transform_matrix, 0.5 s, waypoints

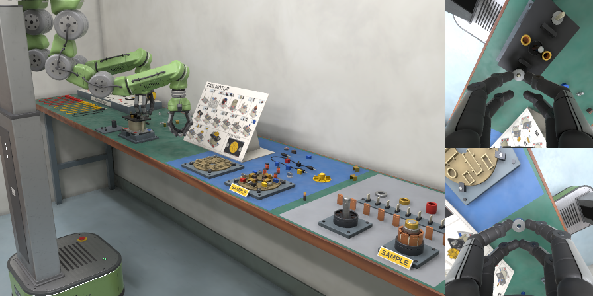R 409 -423 110, -1 0 -100, -86 51 1, 17, tips 19 -16 147, 18 16 146, -18 6 143, -18 -6 143. L 425 -108 136, -1 1 -100, 85 53 0, 16, tips 18 16 147, 18 -16 147, -18 -16 147, -18 16 147. Base. Camera -642 -2010 641, 60 74 -30, 78 -63 -2
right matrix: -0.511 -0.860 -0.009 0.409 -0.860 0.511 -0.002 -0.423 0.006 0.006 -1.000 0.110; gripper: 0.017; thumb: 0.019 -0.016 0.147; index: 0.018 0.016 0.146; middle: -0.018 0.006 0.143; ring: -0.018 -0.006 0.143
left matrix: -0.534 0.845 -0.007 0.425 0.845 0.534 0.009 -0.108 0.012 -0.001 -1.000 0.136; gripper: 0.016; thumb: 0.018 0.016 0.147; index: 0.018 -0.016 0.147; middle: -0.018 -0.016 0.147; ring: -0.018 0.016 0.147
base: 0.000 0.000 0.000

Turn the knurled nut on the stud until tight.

right matrix: -0.511 -0.860 -0.009 0.410 -0.860 0.511 -0.002 -0.424 0.006 0.007 -1.000 0.110; gripper: 0.002; thumb: 0.019 -0.004 0.142; index: 0.017 -0.002 0.139; middle: -0.018 0.000 0.140; ring: -0.018 -0.001 0.140
left matrix: -0.984 -0.178 -0.008 0.433 -0.178 0.984 -0.001 -0.090 0.008 0.001 -1.000 0.135; gripper: 0.013; thumb: 0.018 0.015 0.147; index: 0.018 -0.014 0.147; middle: -0.018 -0.014 0.147; ring: -0.018 0.014 0.147
